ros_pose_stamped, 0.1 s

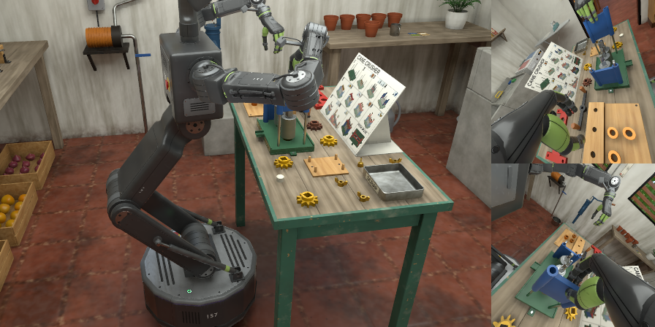R 365 -119 1072, -3 2 -100, 11 99 2, 6, tips 15 36 124, 24 57 125, 5 58 125, -11 43 56, -22 42 51. L 439 339 1060, -1 0 -100, -47 88 0, 45, tips 15 -17 124, 24 -77 125, 6 -77 125, -10 -40 66, -21 -39 60. Base. Camera -231 -1501 1615, 25 83 -50, 96 -29 0
right_pose: {position: {x: 0.3650, y: -0.1193, z: 1.0725}, orientation: {x: -0.057, y: -0.998, z: -0.009, w: 0.015}}
right_gripper: {position: 0.0064}
right_thumb: {thumb_x: 0.0147, thumb_y: 0.0360, thumb_z: 0.1239}
right_index: {index_x: 0.0235, index_y: 0.0573, index_z: 0.1253}
right_middle: {middle_x: 0.0054, middle_y: 0.0576, middle_z: 0.1251}
right_ring: {ring_x: -0.0105, ring_y: 0.0432, ring_z: 0.0558}
right_little: {little_x: -0.0223, little_y: 0.0416, little_z: 0.0506}
left_pose: {position: {x: 0.4388, y: 0.3388, z: 1.0597}, orientation: {x: 0.241, y: -0.970, z: 0.000, w: 0.006}}
left_gripper: {position: 0.0448}
left_thumb: {thumb_x: 0.0151, thumb_y: -0.0171, thumb_z: 0.1243}
left_index: {index_x: 0.0236, index_y: -0.0769, index_z: 0.1252}
left_middle: {middle_x: 0.0061, middle_y: -0.0770, middle_z: 0.1251}
left_ring: {ring_x: -0.0102, ring_y: -0.0405, ring_z: 0.0660}
left_little: {little_x: -0.0214, little_y: -0.0391, little_z: 0.0596}
base: {forward: 0.0000, left: 0.0000, turn_left: 0.000}

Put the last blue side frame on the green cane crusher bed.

right_pose: {position: {x: 0.3648, y: -0.1201, z: 1.0429}, orientation: {x: -0.057, y: -0.998, z: -0.009, w: 0.016}}
right_gripper: {position: 0.0000}
right_thumb: {thumb_x: 0.0172, thumb_y: 0.0581, thumb_z: 0.1148}
right_index: {index_x: 0.0210, index_y: 0.0434, index_z: 0.1194}
right_middle: {middle_x: 0.0055, middle_y: 0.0478, middle_z: 0.1202}
right_ring: {ring_x: -0.0108, ring_y: 0.0434, ring_z: 0.0557}
right_little: {little_x: -0.0220, little_y: 0.0416, little_z: 0.0505}
left_pose: {position: {x: 0.4389, y: 0.3386, z: 1.0597}, orientation: {x: 0.242, y: -0.970, z: -0.001, w: 0.007}}
left_gripper: {position: 0.0453}
left_thumb: {thumb_x: 0.0152, thumb_y: -0.0176, thumb_z: 0.1242}
left_index: {index_x: 0.0235, index_y: -0.0770, index_z: 0.1252}
left_middle: {middle_x: 0.0061, middle_y: -0.0772, middle_z: 0.1251}
left_ring: {ring_x: -0.0098, ring_y: -0.0405, ring_z: 0.0660}
left_little: {little_x: -0.0206, little_y: -0.0386, little_z: 0.0597}
base: {forward: 0.0000, left: -0.0001, turn_left: 0.000}
